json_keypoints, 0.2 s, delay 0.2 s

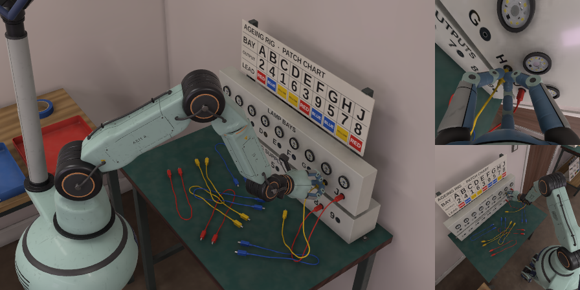R 645 -222 938, 90 0 -43, 22 -86 45, 2, tips 0 -14 145, 1 0 142, -10 7 145. Base. Camera -317 -1074 2090, 44 64 -63, 82 -57 0
{"arm": {"points": [537.0, -221.5, 989.6, 642.8, -212.1, 932.8, 647.6, -231.3, 942.9], "thumb": [0.0, -14.4, 145.1], "index": [0.7, 0.0, 142.2], "middle": [-10.0, 7.0, 145.0]}, "base": [0.0, 0.0, 0.000]}

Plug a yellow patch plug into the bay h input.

{"arm": {"points": [541.9, -221.3, 988.5, 648.1, -212.8, 932.3, 652.4, -230.1, 941.4], "thumb": [0.0, -1.4, 138.1], "index": [-9.3, -4.9, 135.2], "middle": [6.0, -6.0, 133.0]}, "base": [0.1, 0.0, 0.000]}
